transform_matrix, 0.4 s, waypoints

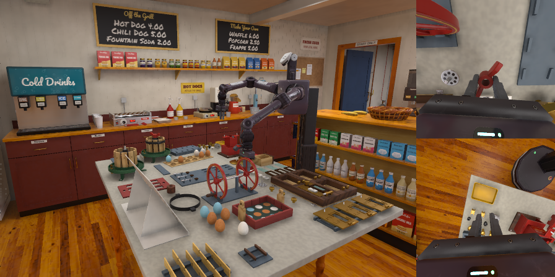R 599 -297 271, 0 0 -100, -78 63 0, 18. L 488 581 75, 0 0 -100, 40 -92 0, 31. Base. Camera 725 2118 621, 0 -98 -22, -100 0 -1
right matrix: -0.629 -0.777 0.001 0.599 -0.777 0.629 0.000 -0.297 0.000 -0.001 -1.000 0.271; gripper: 0.018
left matrix: 0.917 0.398 0.002 0.488 0.398 -0.917 -0.002 0.581 0.001 0.003 -1.000 0.075; gripper: 0.031
base: 0.000 0.000 0.000

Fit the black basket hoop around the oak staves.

right matrix: -0.630 -0.777 0.002 0.598 -0.777 0.630 0.002 -0.297 -0.002 0.000 -1.000 0.271
left matrix: 0.917 0.399 -0.001 0.488 0.399 -0.917 -0.005 0.581 -0.003 0.005 -1.000 0.162; gripper: 0.022
